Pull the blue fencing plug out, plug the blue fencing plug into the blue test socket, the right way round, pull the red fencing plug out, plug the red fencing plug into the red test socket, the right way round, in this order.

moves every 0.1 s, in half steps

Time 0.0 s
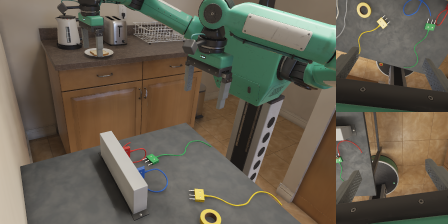C531 R435576481500600501438500579110e464533568 L530575397500600500437500578110e617535367

R502498500 L502498500500500500490
L494514503498502504500
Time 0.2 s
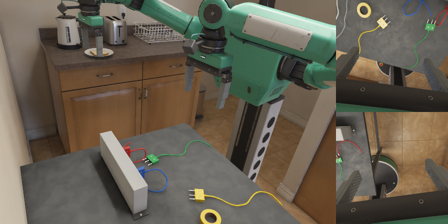C531 R435576481501600501438500579110e464533568 L530575397500600500437500578100e616535367

L481540510495502509475
L466566514490504513500
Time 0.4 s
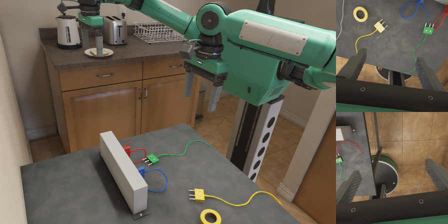C531 R435576481501600501438500579110e464533568 L527581398496600497438500578084e616536366

L456584515488506517484
L452592516487506521500e470534496
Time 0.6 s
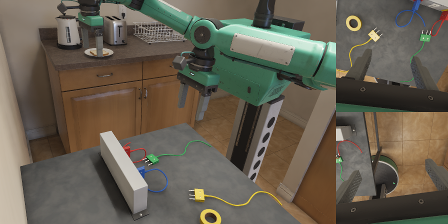C531 R435576481501600501438500579110e464533568 L521591400489599492440500580068e612540366

L451592518487506523484e470532498
L451592518485506520500e464536499
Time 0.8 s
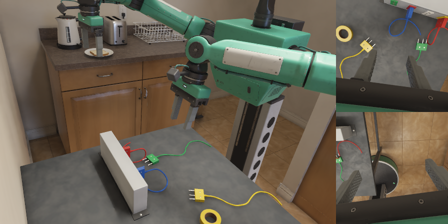C531 R435576481501600501438500579110e464533568 L516601402481597488442499581051e609543366

R504498502 L452594516485506520491e460542501
L450594512487506521500e462546501
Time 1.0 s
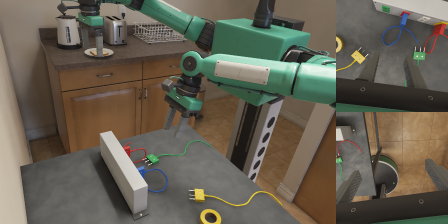C531 R435576481501600501438500579110e464533568 L510612403474595483444500583042e605547366

L449594506487508523500e461550503
L450590498487506523500
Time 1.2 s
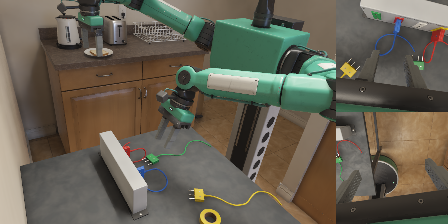C531 R435576481501600501438500579110e464533568 L504622403466592479446499584042e601553366

L453586492487506521500
L461574489490504515500
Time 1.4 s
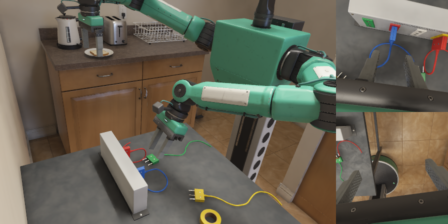C531 R435576481501600501438500579110e464533568 L500629403461589477447500585042e597558367

L471558488493502509500
L483534490
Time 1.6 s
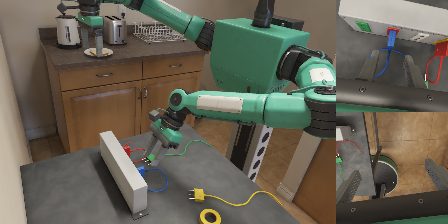C531 R435576481501600501438500579110e464533568 L496637401458587474448500586042e595563367

hold
L502500498500500502500
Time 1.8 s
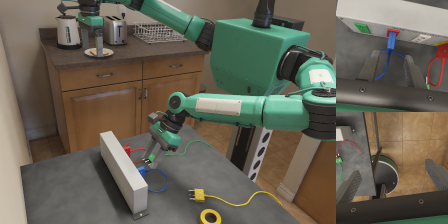C531 R435576481501600501438500579110e464533568 L495638401458587474448500586042e594564368

hold
L504498500500500500497
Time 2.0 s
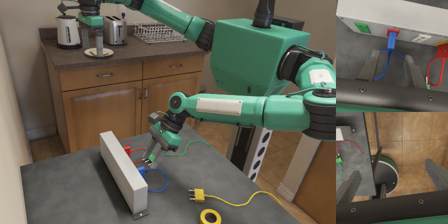C531 R435576481501600501438500579110e464533568 L496638401457587474448500586042e594564367

L497506496
L485518488500500500494
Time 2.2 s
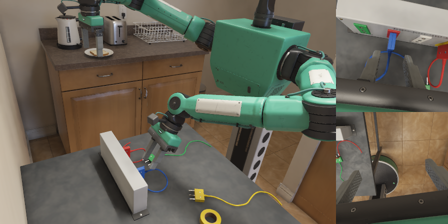C531 R435576481501600501438500579110e464533568 L495639400458587474448500586033e594564368

L480530483
L476538483500500502497
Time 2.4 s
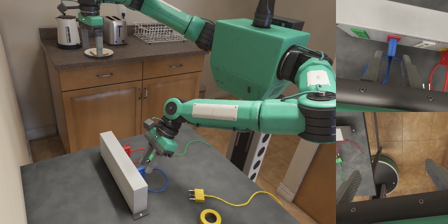C531 R435576481501600501438500579110e464533568 L492643398458587474448500586030e592566368

L480536485
L487528490
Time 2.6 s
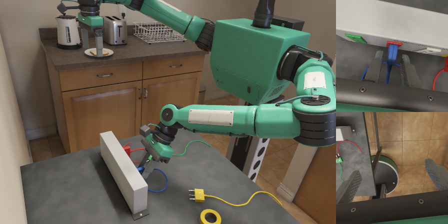C531 R435576481501600501438500579110e464533568 L490647396457587474448500586030e591569369

L493518495
L496508498
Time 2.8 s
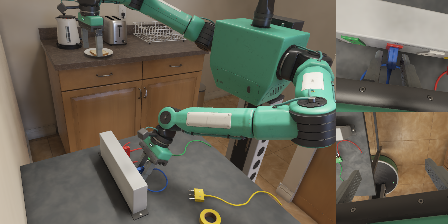C531 R435576481501600501438500579110e464533568 L489649396457586474448500586030e590570369

L500502498
L502500500500500500497
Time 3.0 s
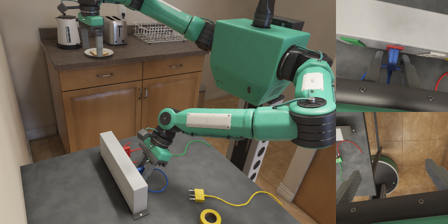C531 R435576481501600501438500579110e464533568 L488649396457586474448500586030e590571369

hold
L502498500500500500473
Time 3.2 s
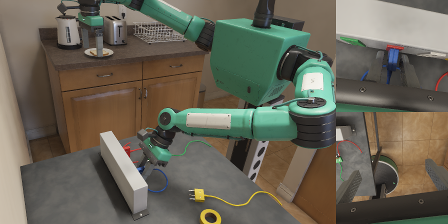C531 R435576481501600501438500579110e464533568 L488649396457586474448500586017e590571369

hold
L502498502
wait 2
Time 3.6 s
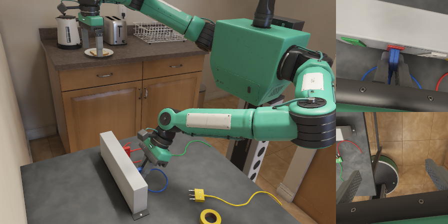C531 R435576481501600501438500579110e464533568 L489649396457587474448500585011e590571369

L507498505
L513498508500500498500
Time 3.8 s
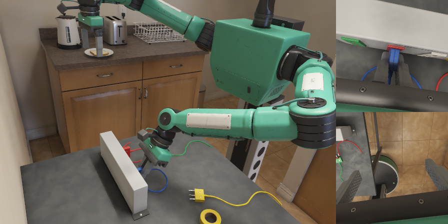C531 R435576481501600501438500579110e464533568 L489649396457586474448500585011e590571369

L519498510
L526498515
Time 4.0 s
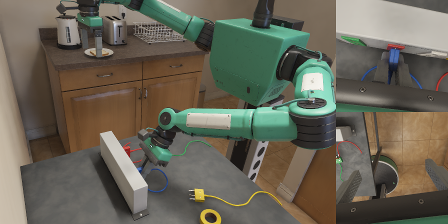C531 R434576481501600501438500579110e464533569 L489649396457586473448501585011e590571369

R508494503 L539496525500500500500
L547490530
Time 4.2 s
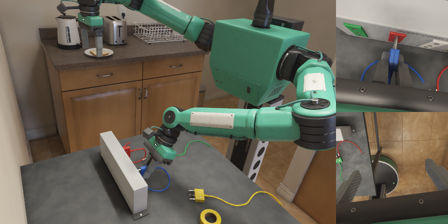C531 R435576481501600501438500578110e464533569 L494649399457586473448500585011e592571368

Re497504490 L530464530e506478497
L506440529e491464505
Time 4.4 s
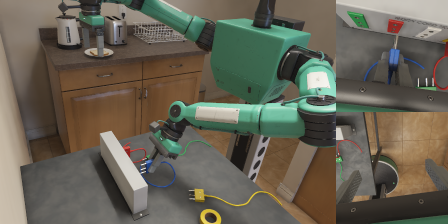C531 R435575481500600501438500579110e464533569 L496644402457586474448500585011e593568368

L483436542e472466515
L468448559e452474526
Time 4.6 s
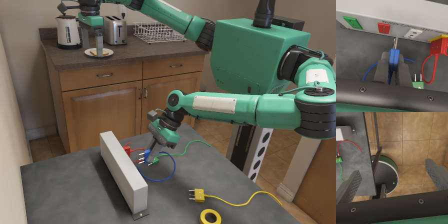C531 R435576481501600501438500579110e464533568 L493638407457587474448500585011e590564369

R504498500 L459470571
L454488579
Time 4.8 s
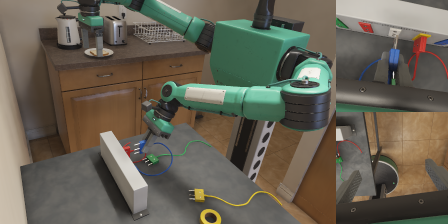C531 R435576481501600501438500579110e464534568 L488635415458587474448501585011e584563373

L453498583
L456502581
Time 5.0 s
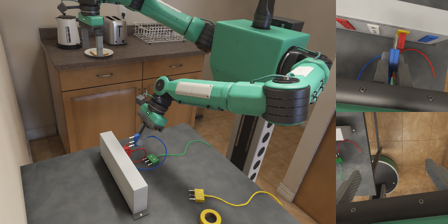C531 R435576481501600501438500578110e464534568 L483636424458587473448501585011e575563379

L458516575
L463534568
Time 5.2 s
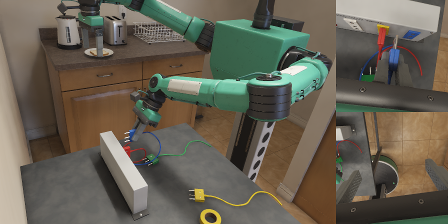C531 R435576481501600501438500579110e464534568 L478638432458587473448501585011e568565384

L474552547
L483560524
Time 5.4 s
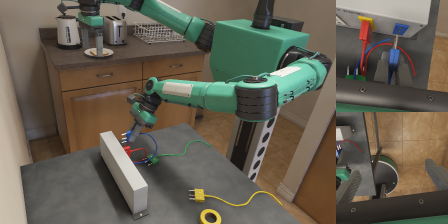C531 R435576481501600501438500579110e464534568 L475645437458587473448501585011e563569389

L485544504
L483520494
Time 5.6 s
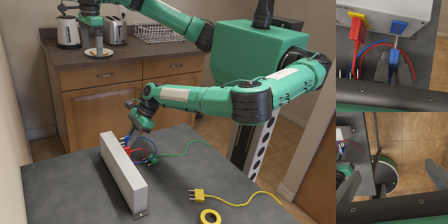C531 R435576481501600501438500579110e464534568 L473649437458587473448501585011e561572391

L489506495
hold
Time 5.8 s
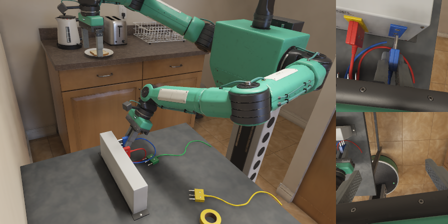C531 R435576481501600501438500579110e464534568 L472650436457587474448501585011e560573392

hold
hold
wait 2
